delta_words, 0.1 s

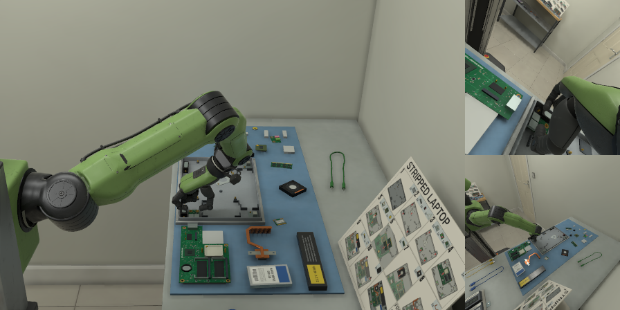R -73 946 1348, -2 100 8, -100 -2 -4, 16, tips 17 25 107, 18 69 108, 6 44 67, -10 41 59. Base. Camera 978, 2 49 87, 100 -4 0

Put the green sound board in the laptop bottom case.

R up 17 away 8 close 1t500501500i500500500m500500506r500499506
